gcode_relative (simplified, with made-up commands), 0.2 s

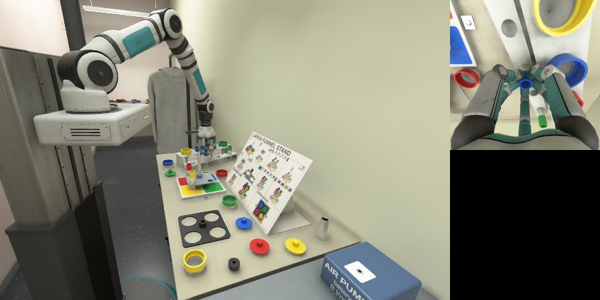R 380 454 87, 0 0 -100, 62 79 0, 19, tips 0 -16 145, 16 -5 145, 11 15 146, -11 15 146, -16 -5 145. Base. Camera 406 -648 473, 7 94 -32, 100 -7 2

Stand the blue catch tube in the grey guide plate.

G91 G1 X0.0 Y0.7 Z3.7 A0.0 B0.0 C0.0 S4.6
